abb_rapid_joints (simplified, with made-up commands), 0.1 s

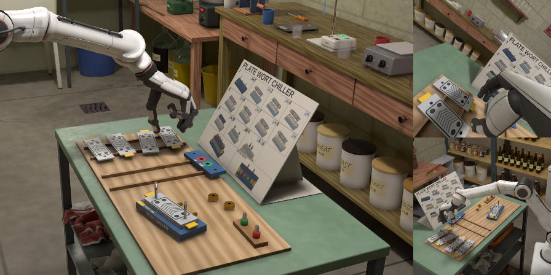R joints 3 31 80 -32 42 23, 799 -61 97, -2 0 -100, 92 -40 -2, 58, tips 22 27 177, 34 106 178, 9 106 178, -14 58 94, -31 56 84. Torso joints 459. Base. Camera -363 -1322 806, 66 63 -40, 70 -72 3
MoveAbsJ [2.7,30.7,80.5,-31.8,42.2,22.9], v10, fine, tool0;
g_MoveTo 57.6;
Set_thumb [21.5,27.0,176.7];
Set_index [33.7,105.8,178.3];
Set_middle [9.4,106.0,177.9];
Set_ring [-14.3,57.6,93.9];
Set_little [-30.5,55.7,84.5];
Set_torso [459.4];
Set_base [0.0,0.0,0.0];

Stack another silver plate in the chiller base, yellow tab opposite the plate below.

MoveAbsJ [-0.8,36.0,73.0,-36.1,46.3,27.8], v300, fine, tool0;
Set_thumb [21.6,26.7,176.7];
Set_index [33.7,105.9,178.3];
Set_ring [-14.3,57.5,93.5];
Set_little [-30.1,55.3,84.1];
Set_base [0.0,-0.1,0.0];
